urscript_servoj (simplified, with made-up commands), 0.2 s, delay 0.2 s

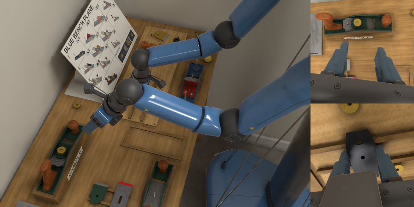R joints -10 25 57 0 -81 23, 565 -129 26, 0 0 -100, -23 -97 0, 50. L joints -5 25 90 0 -80 159, 695 162 253, 57 -5 -82, -38 -90 -21, 50. Torso joints 845. Base. Camera 455 839 1269, 4 -60 -80, -100 -6 0
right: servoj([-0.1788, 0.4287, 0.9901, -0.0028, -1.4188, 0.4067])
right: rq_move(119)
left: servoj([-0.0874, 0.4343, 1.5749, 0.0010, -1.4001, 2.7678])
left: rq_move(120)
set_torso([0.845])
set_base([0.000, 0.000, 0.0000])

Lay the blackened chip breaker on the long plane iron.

right: servoj([-0.1231, 0.3444, 1.2229, 0.0509, -1.5465, 0.2627])
right: rq_move(135)
left: servoj([-0.0895, 0.4326, 1.5797, -0.0009, -1.4025, 2.7693])
